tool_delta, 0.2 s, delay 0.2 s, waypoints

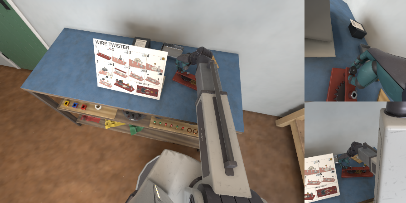R 181 743 615, 0 100 -1, -55 1 84, 28, tips 15 26 122, 24 68 123, 6 70 123, -9 31 77, -17 31 67. Base. Head 34 63. Camera 1663, 0 89 45, 100 0 0

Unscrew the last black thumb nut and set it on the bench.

R501501499498499542490t500505500i500500500m500493500r500501502l500501503 B500500500
